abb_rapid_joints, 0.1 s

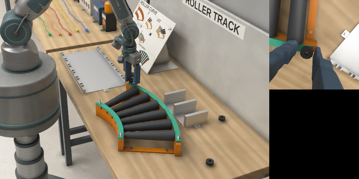R joints 30 39 117 0 24 -31, 445 -237 937, 0 0 -100, -3 100 0, 41. Torso joints 295. Base. Camera -552 -1433 1838, 56 64 -52, 77 -64 3
MoveAbsJ [29.7,38.6,117.3,-0.1,23.7,-31.1], vmax, fine, tool0;
g_MoveTo 40.6;
Set_torso [294.8];
Set_base [0.0,0.0,0.0];

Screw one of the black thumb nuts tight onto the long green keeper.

MoveAbsJ [30.6,38.3,118.3,0.2,23.2,-62.0], vmax, fine, tool0;
